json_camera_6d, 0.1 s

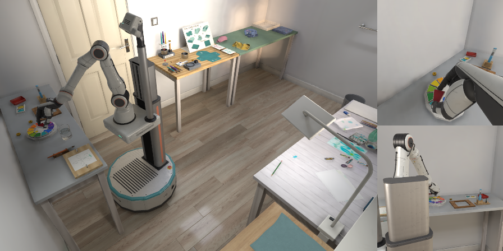R -1029 -11 1725, -28 95 14, -89 -31 34, 22, tips 21 35 176, 22 94 178, 10 64 89, -14 60 80, -31 60 72. Base. Camera 1196, 0 -77 -64
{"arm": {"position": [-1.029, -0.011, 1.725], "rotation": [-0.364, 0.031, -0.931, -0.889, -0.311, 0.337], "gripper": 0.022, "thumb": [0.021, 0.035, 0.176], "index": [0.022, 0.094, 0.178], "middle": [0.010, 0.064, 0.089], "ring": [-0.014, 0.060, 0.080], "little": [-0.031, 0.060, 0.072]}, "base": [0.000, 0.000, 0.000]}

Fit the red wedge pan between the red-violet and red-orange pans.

{"arm": {"position": [-1.034, -0.017, 1.731], "rotation": [-0.415, 0.014, -0.910, -0.854, -0.349, 0.385], "gripper": 0.007, "thumb": [0.022, 0.047, 0.174], "index": [0.023, 0.082, 0.175], "middle": [0.010, 0.064, 0.089], "ring": [-0.014, 0.061, 0.079], "little": [-0.031, 0.060, 0.072]}, "base": [0.000, 0.000, 0.000]}
